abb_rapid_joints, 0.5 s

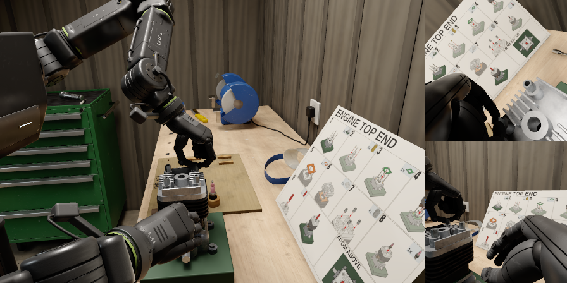R joints 36 55 -48 106 119 -35 -15, 482 -98 175, -18 76 -63, 79 49 36, 11, tips 13 27 105, 18 51 105, 3 51 105, -10 52 102, -23 53 92. L joints 122 25 -130 123 62 -61 110, 481 79 188, -2 0 -100, -100 -8 2, 1, tips 14 -28 90, 16 -46 92, 6 -37 58, -8 -34 52, -17 -33 47. Torso joints 810. Base. Camera 625 -479 462, -18 92 -35, 98 18 -4
T_ROB_R: MoveAbsJ [35.9,55.1,-47.5,106.3,118.8,-35.1,-15.0], vmax, fine, tool0;
T_ROB_R: g_MoveTo 10.8;
T_ROB_R: Set_thumb [12.7,27.4,104.5];
T_ROB_R: Set_index [17.6,50.9,105.4];
T_ROB_R: Set_middle [3.4,50.8,105.1];
T_ROB_R: Set_ring [-10.4,51.5,102.4];
T_ROB_R: Set_little [-23.2,53.1,91.6];
T_ROB_L: MoveAbsJ [122.0,25.4,-129.7,122.6,62.2,-61.5,110.1], vmax, fine, tool0;
T_ROB_L: g_MoveTo 1.0;
T_ROB_L: Set_thumb [14.1,-28.2,90.3];
T_ROB_L: Set_index [15.6,-46.5,91.5];
T_ROB_L: Set_middle [5.7,-37.1,58.4];
T_ROB_L: Set_ring [-7.9,-34.0,52.0];
T_ROB_L: Set_little [-17.3,-32.7,47.2];
Set_torso [810.3];
Set_base [0.0,0.0,0.0];

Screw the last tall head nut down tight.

T_ROB_R: MoveAbsJ [35.8,55.1,-47.5,106.3,118.8,-35.1,-15.1], vmax, fine, tool0;
T_ROB_R: Set_index [17.6,51.5,105.8];
T_ROB_R: Set_middle [3.4,50.9,105.2];
T_ROB_R: Set_ring [-10.5,51.4,102.4];
T_ROB_R: Set_little [-23.1,53.6,91.7];
T_ROB_L: MoveAbsJ [116.1,41.3,-126.3,117.3,79.0,-31.8,32.6], vmax, fine, tool0;
T_ROB_L: g_MoveTo 0.0;
T_ROB_L: Set_thumb [18.2,-52.6,73.7];
T_ROB_L: Set_index [20.8,-23.3,72.1];
T_ROB_L: Set_middle [5.8,-37.1,53.9];
T_ROB_L: Set_ring [-8.0,-33.9,48.1];
T_ROB_L: Set_little [-17.6,-33.8,43.3];
